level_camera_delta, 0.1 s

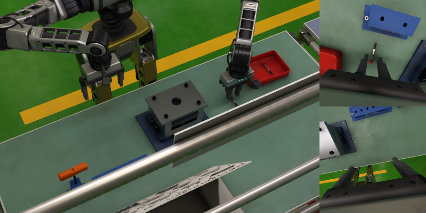R -156 1231 1000, 0 100 0, -87 0 -48, 110. L 294 1413 1130, 0 100 0, -88 0 -47, 27. Base. Camera 2374, 2 80 60, 100 -2 0

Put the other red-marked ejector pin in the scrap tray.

R500500500 L502513496500500500500
